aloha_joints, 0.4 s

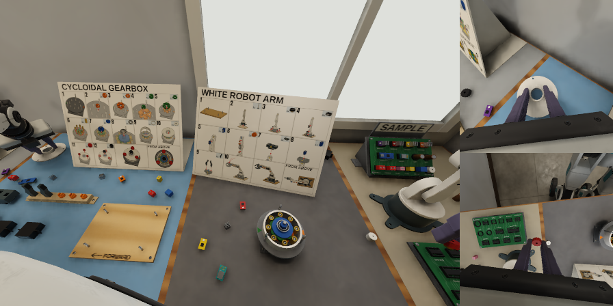R joints 114 70 -106 113 -80 93 -138, 400 -340 148, 0 0 -100, 0 100 0, 24. L joints 68 69 -84 22 89 -43 -160, 415 894 24, 26 52 -81, 89 -46 0, 38. Torso joints 319. Base. Head 18 44. Camera 149 25 492, 69 22 -69, 31 -95 0
[1.182, 1.207, -1.464, 0.376, 1.555, -0.750, -2.796, 0.30, 1.993, 1.225, -1.854, 1.977, -1.397, 1.621, -2.406, 0.19, 0.319, 0.000, 0.000, 0.000, 0.313, 0.760]

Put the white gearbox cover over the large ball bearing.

[1.357, 1.382, -1.476, 0.695, 1.343, -0.915, -2.544, 0.00, 1.993, 1.225, -1.855, 1.977, -1.397, 1.621, -2.407, 0.01, 0.319, 0.000, 0.000, 0.000, 0.311, 0.760]
